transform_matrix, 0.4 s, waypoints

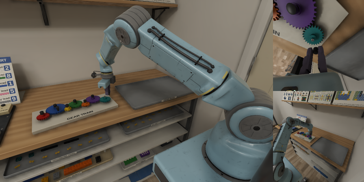R 644 215 83, 0 0 -100, 77 -64 0, 15. Camera -67 413 455, 79 -42 -45, -47 -88 1
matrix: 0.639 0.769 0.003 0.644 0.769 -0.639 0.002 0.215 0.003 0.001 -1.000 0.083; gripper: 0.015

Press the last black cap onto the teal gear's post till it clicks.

matrix: 0.639 0.769 0.004 0.656 0.769 -0.639 0.002 0.236 0.004 0.002 -1.000 0.079; gripper: 0.000
